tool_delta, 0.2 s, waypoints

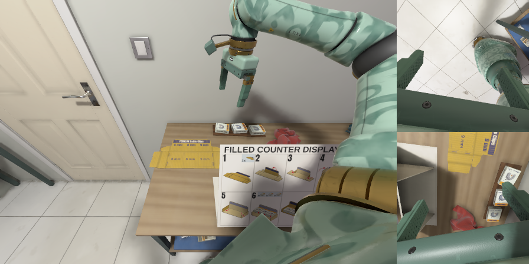R 108 198 414, -4 100 4, -34 -5 94, 110. L -515 192 -87, 0 100 0, 84 0 54, 110. Base. Head -33 42. Camera 561, 0 67 75, 100 0 0

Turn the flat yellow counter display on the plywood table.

R489491505504497503500 L500500500 B500500500
